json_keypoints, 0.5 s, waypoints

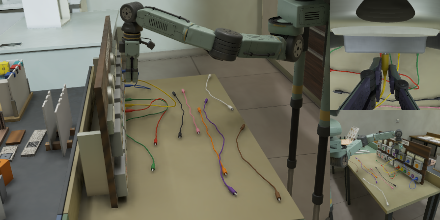R 832 19 182, 11 0 -99, -1 -100 0, 11. Base. Camera 837 1567 723, -7 -91 -41, -99 11 -7
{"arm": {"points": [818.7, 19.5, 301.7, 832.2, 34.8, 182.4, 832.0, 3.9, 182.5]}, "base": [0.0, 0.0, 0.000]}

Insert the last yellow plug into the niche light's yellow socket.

{"arm": {"points": [829.7, 19.3, 301.6, 843.8, 29.1, 182.4, 843.7, 9.1, 182.4]}}
